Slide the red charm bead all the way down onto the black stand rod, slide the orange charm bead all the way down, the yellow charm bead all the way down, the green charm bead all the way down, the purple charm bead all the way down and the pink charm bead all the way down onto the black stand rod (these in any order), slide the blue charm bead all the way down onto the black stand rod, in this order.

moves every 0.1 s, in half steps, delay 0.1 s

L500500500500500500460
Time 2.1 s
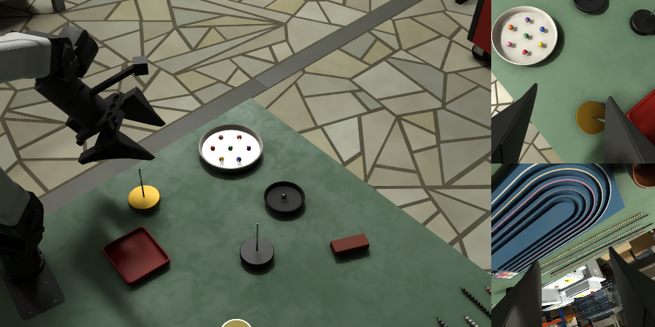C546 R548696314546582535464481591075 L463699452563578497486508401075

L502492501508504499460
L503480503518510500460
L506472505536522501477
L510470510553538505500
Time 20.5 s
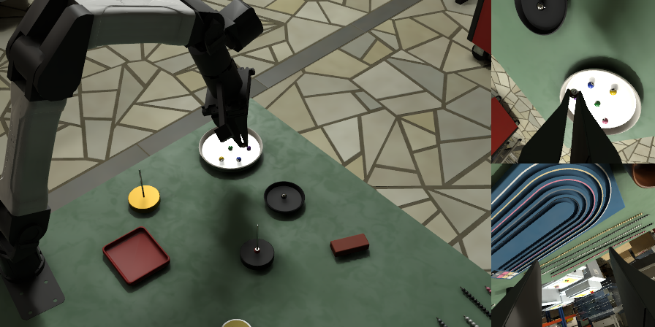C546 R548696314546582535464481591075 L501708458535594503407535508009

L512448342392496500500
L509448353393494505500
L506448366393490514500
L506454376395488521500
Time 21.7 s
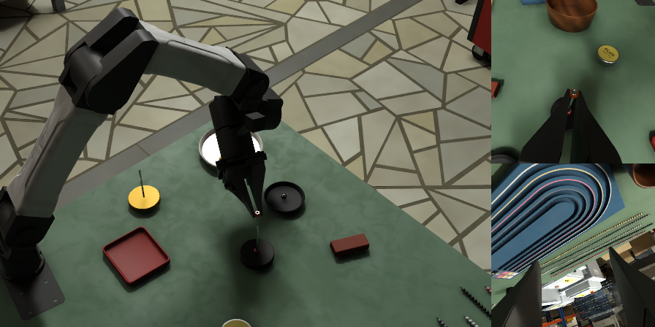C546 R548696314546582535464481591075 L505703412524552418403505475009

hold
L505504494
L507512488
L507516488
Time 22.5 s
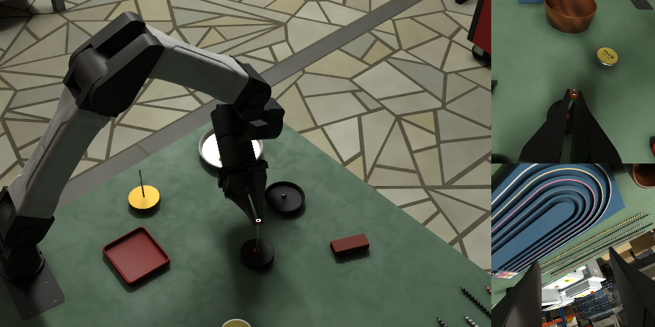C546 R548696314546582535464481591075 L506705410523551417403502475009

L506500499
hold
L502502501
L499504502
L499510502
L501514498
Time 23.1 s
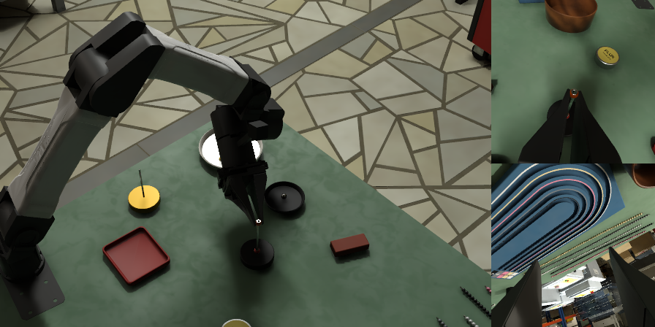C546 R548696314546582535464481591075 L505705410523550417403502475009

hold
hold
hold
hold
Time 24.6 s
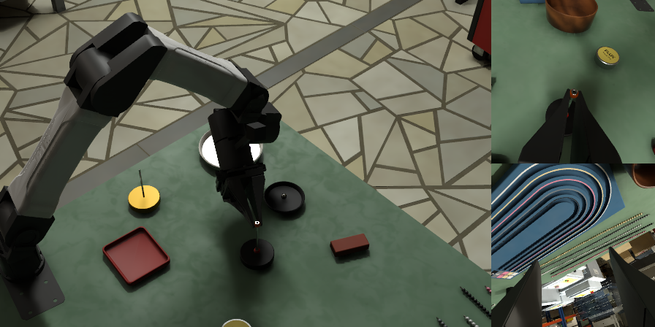C546 R548696314546582535464481591075 L505706410524549416404502474009

hold
L502520504513500503508
L504536511523498506500
L504548514534498509500
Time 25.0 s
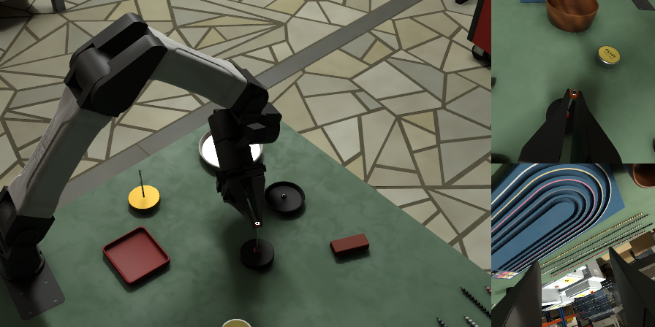C546 R548696314546582535464481591075 L505707410524549416404502474009

L502554517541496510508
L503556518542496511500
L505556517545496511500
L503554513542498508500
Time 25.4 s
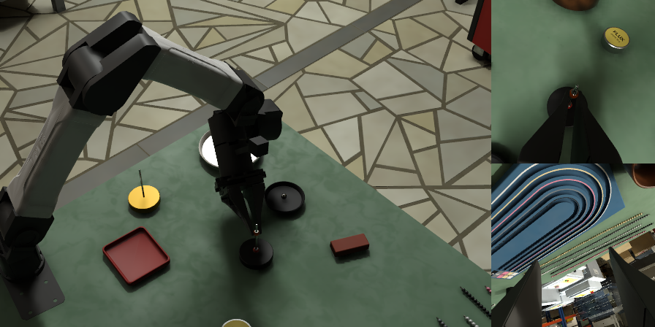C546 R548696314546582535464481591075 L505712410522562425404502473009

L502548507538498508500
L501544506528498507500
L502538504
L502530504512498504500
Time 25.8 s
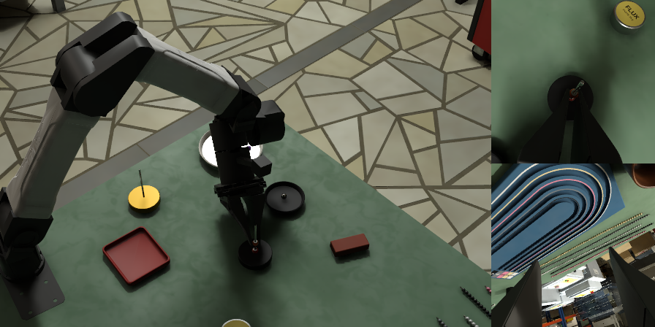C546 R548696314546582535464481591075 L505718410520573435404503473009

hold
hold
hold
L501508506503500503510
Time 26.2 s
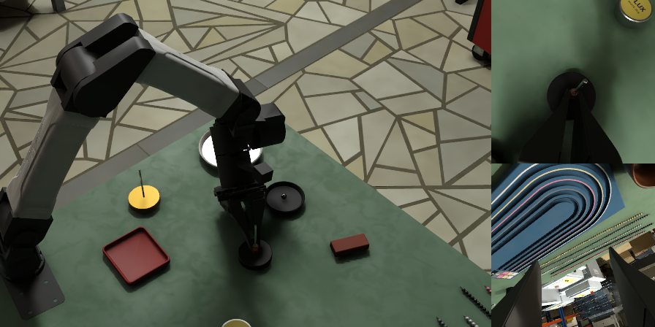C546 R548696314546582535464481591075 L505720410520575436404503473009

hold
L500506503503500503500
hold
L499506502
hold
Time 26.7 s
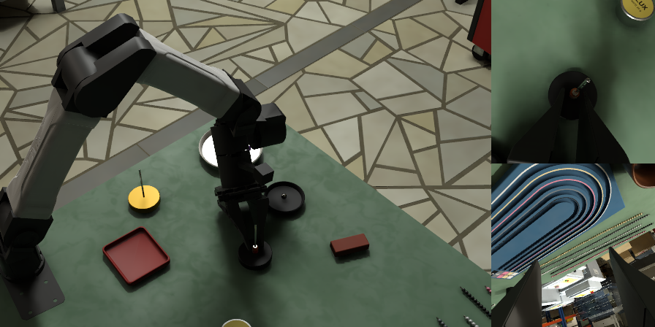C546 R548696314546582535464481591075 L505721411519575437404502473019

hold
L494490521504494498500
L486474543509488495500
L480460569531486494500
L477456592555486496500
L474466605579488505500
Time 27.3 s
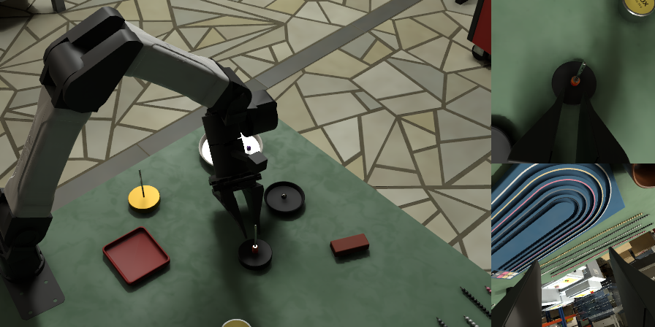C546 R548696314546582535464481591075 L504716416525578443405507468019

L468482616591488515500
L463494625598484526500
L459500636600482532500
L457502645599478537500
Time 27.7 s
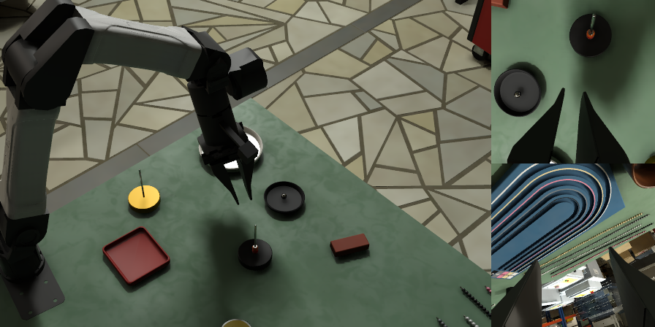C546 R548696314546582535464481591075 L501711431526594478407518469019

L453504653598478541500
L454504648596478544500
L454504638590480548500
L461516621576484546500
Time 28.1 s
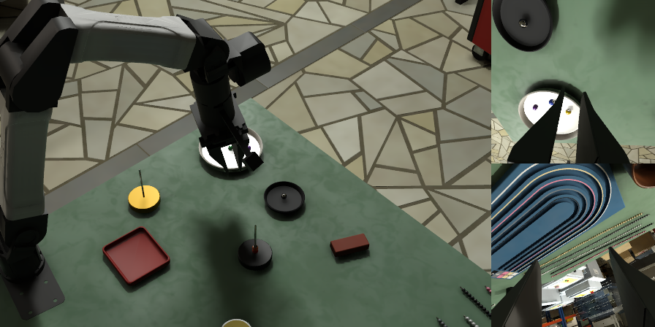C546 R548696314546582535464481591075 L496711449510597522406517469019

L465528603560486544500
L471532580539488534500
L476528555524490525500
L483518533
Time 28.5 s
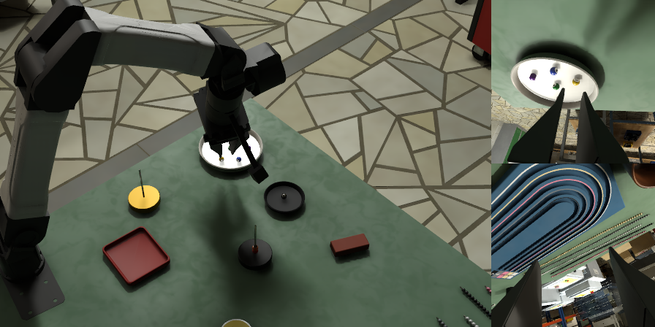C546 R548696314546582535464481591075 L492716462490588546406507467019

L488510518
hold
hold
hold
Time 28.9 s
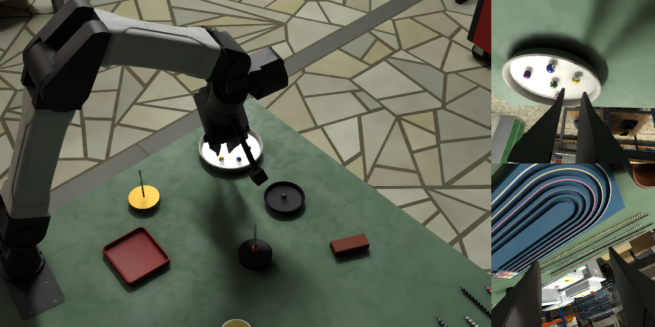C546 R548696314546582535464481591075 L491717465486586549406504465019

hold
L498512509
L497522513
L496528515
L497528513
L500522510
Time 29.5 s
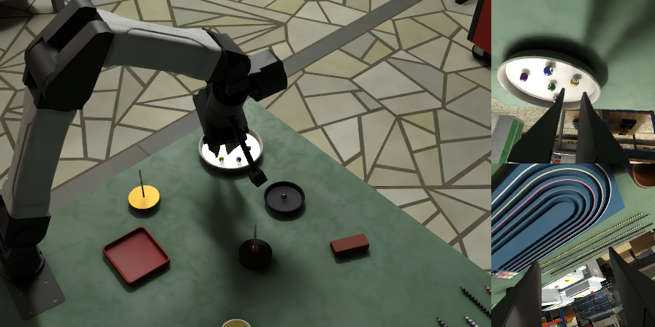C546 R548696314546582535464481591075 L490720466484586549407503464019

L501518508
hold
hold
hold
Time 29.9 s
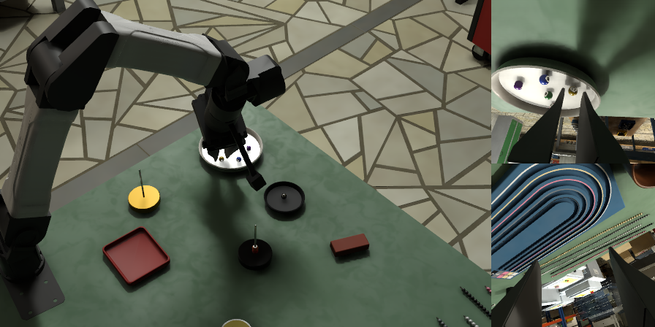C546 R548696314546582535464481591075 L490722466484586549407503464019

hold
L499502504502500501481
hold
hold
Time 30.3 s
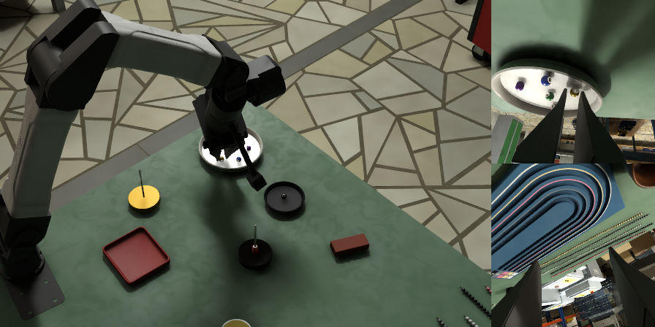C546 R548696314546582535464481591075 L490722466485586549407504464009

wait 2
L499500502
L499486494497502495500
L504468483487504487500
L509452464466506475500
L516446439443510466500
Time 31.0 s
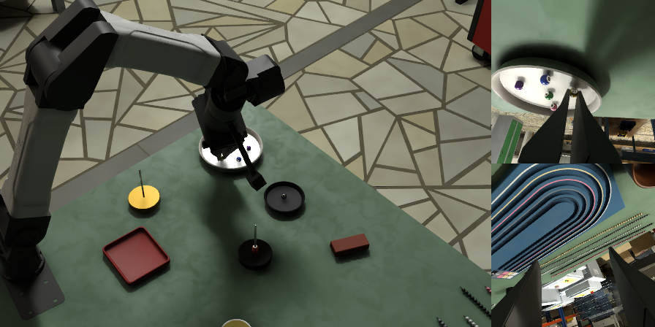C546 R548696314546582535464481591075 L490721466486586549407505464009

L519446410422516462500
L524444382411522461500
L526440364405526461500
L528434352402528462500
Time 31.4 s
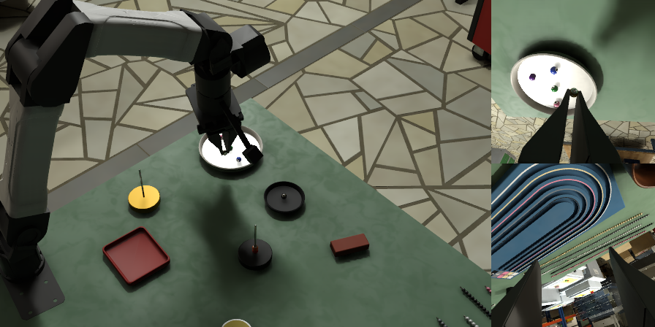C546 R548696314546582535464481591075 L492713460503596526407512464009

L527432347401528460500
L527432344399528462500
L528436348397524465500
L532438359396520469500
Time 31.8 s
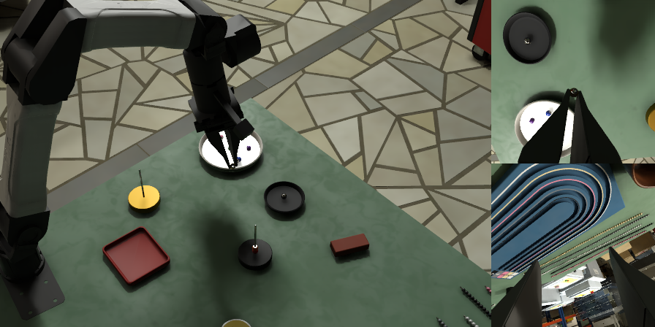C546 R548696314546582535464481591075 L496706442520597484406515470009

L531444373397514475500
L529452385399510482500
L526472395409508491500
L525488407423508499500
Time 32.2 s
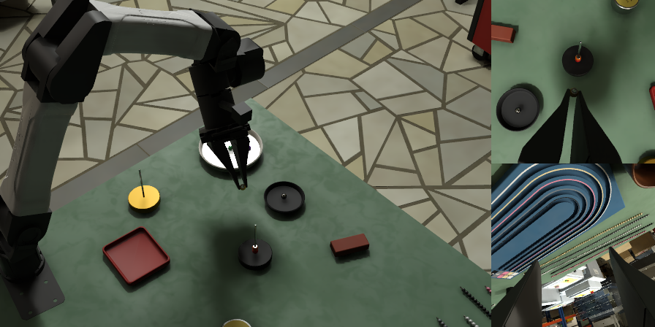C546 R548696314546582535464481591075 L501701422526573437405509472009

L520498428446506503500
L515500453465504502500
L511498473480502502500
hold
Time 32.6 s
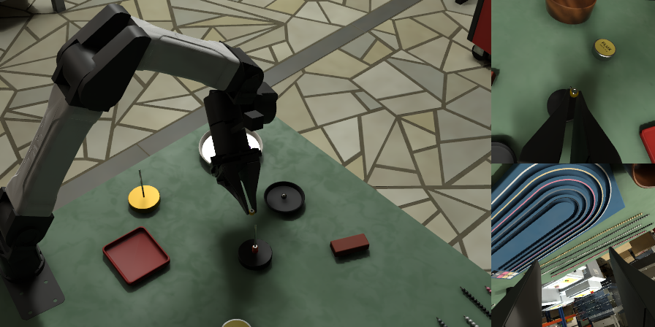C546 R548696314546582535464481591075 L503702413522556420403501474009

L505496494493500499500
hold
hold
L504504493
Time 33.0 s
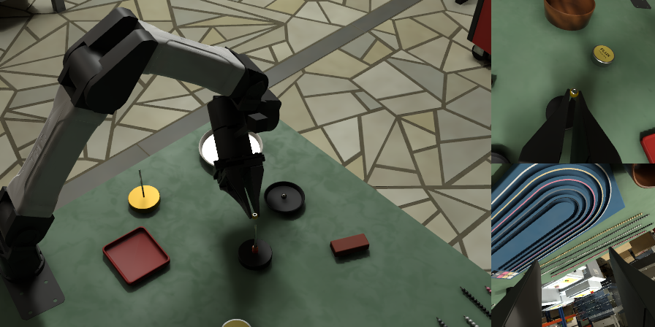C546 R548696314546582535464481591075 L504703411521553418403499474009

L506512489
L506516489
L508516494
hold
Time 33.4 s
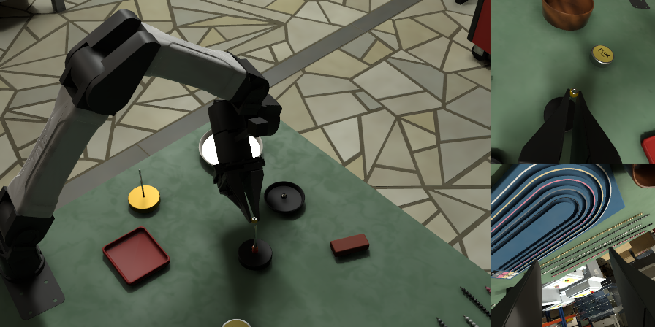C546 R548696314546582535464481591075 L504704410520553417403499475009

L507504498
hold
hold
L506498499
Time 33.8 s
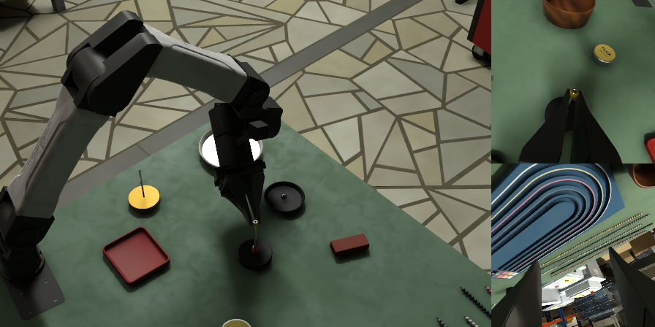C546 R548696314546582535464481591075 L504705410521553418403499475009

L506498502
L506504502
L506510502
L506512499
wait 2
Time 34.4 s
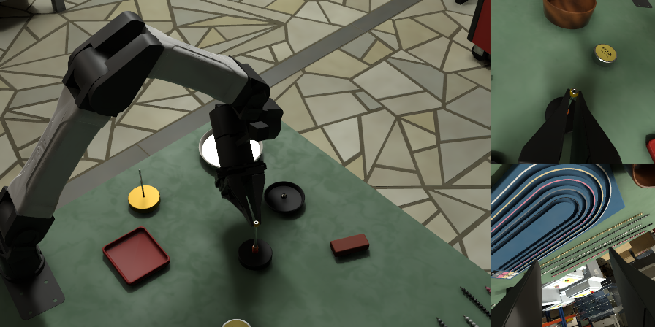C546 R548696314546582535464481591075 L505706410521552417403499475009

hold
L500512503
L498516506
hold
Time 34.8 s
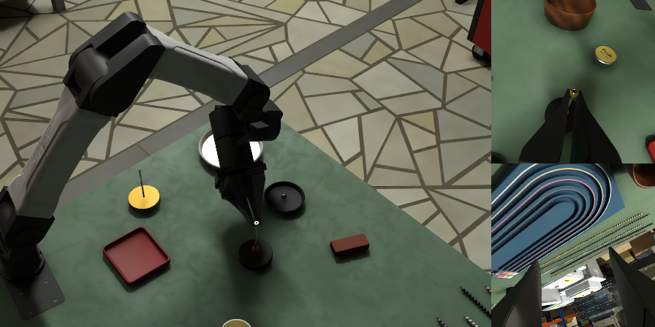C546 R548696314546582535464481591075 L505706410521551417403498474009

L499516504
hold
hold
L499508502
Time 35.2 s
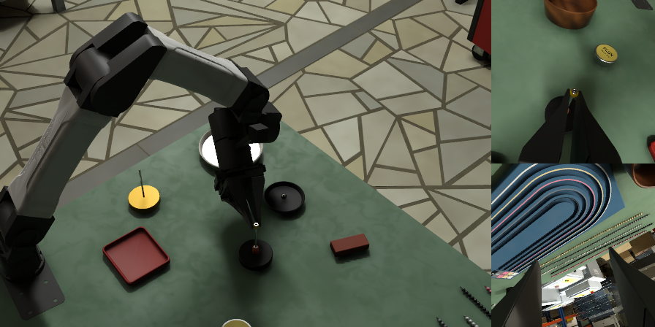C546 R548696314546582535464481591075 L504707410522551417404499474009

hold
L499510502504502501508
L502522504513500503500
L506534508523500506500
L508546512533498507508
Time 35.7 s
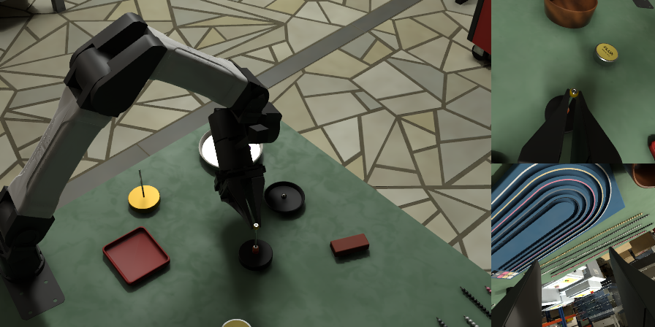C546 R548696314546582535464481591075 L504708410522552417403498474009

L509550515539498509500
L506550512541498507500
L504546508536498506500
L502542507529498506500
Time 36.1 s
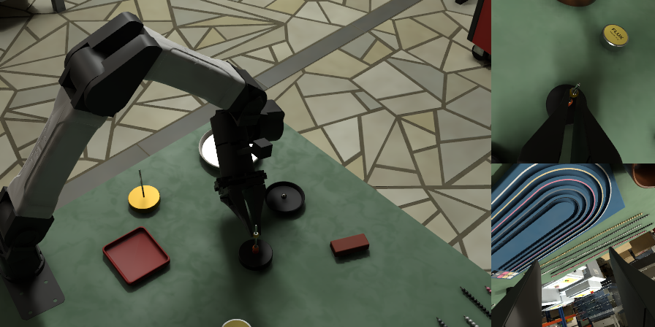C546 R548696314546582535464481591075 L505713410519564425403499474009

L502538507519498505500
hold
hold
L502514507506500502500
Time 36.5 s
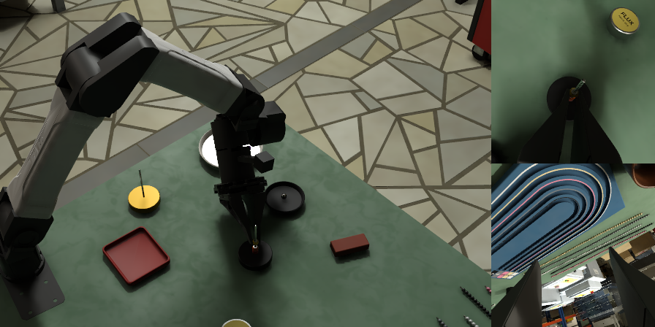C546 R548696314546582535464481591075 L505717410519570431404499473009

L501512506
L501510506506500502510
L501510506
hold
hold
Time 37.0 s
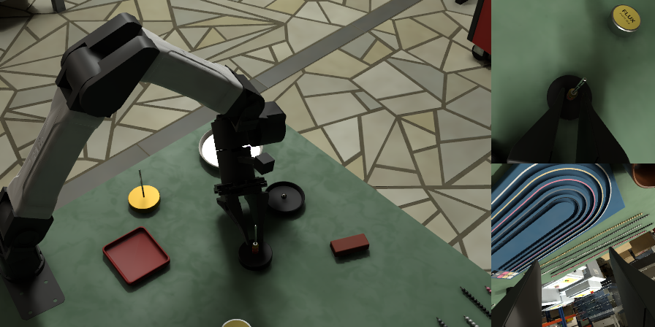C546 R548696314546582535464481591075 L505718410518570431404499473019

hold
hold
L496490520504494498500
L490476544508486496500
L482466576525478505500
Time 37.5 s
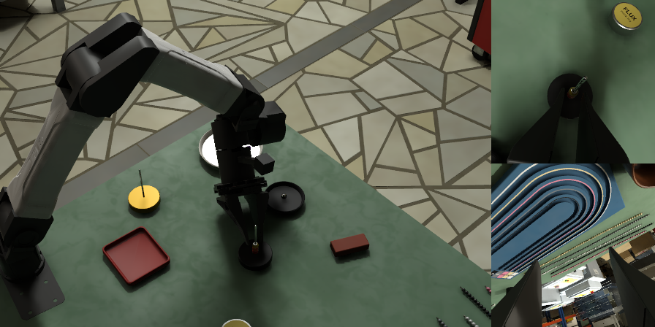C546 R548696314546582535464481591075 L504717412519571432404499472019

L478464603541470516500
L471474615557466531500
L464484623566462546500
L459496629571460555500
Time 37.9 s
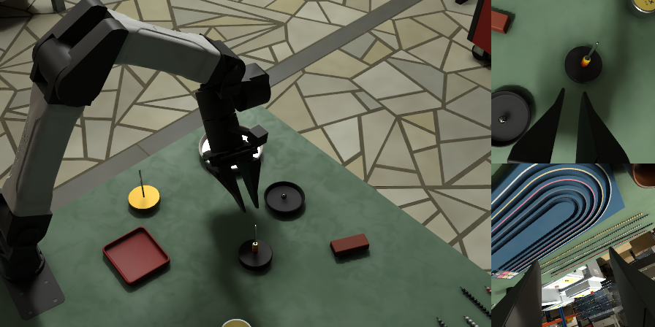C546 R548696314546582535464481591075 L503711425526582449408504460019

L454504635572456561500
L448508640572454564500
L444510645572452564500
L438512646572452564500
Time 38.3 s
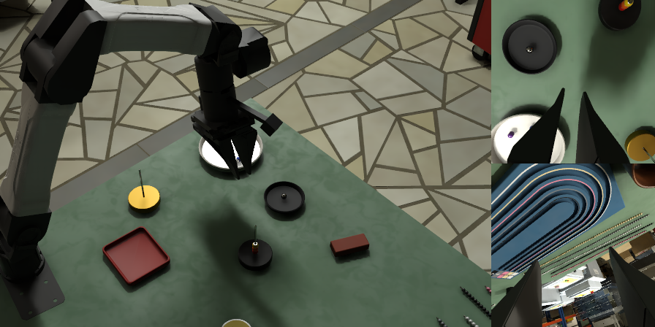C546 R548696314546582535464481591075 L500709444512598482417499444019

L435516646572452564500
L440516640573456562500
L450518632571462558500
L458526618561470552500
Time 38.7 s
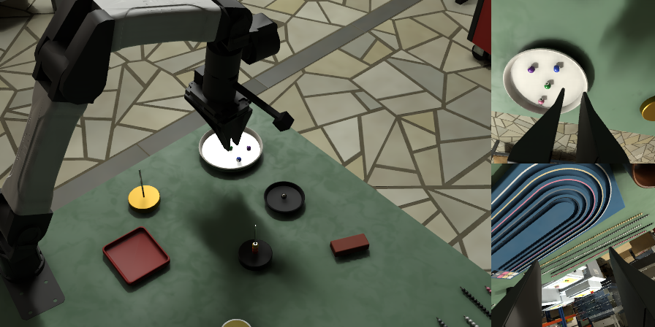C546 R548696314546582535464481591075 L494711463486598513431500428019

L465532603550476543500
L470532578533482532500
L475526552519488524500
L482516529
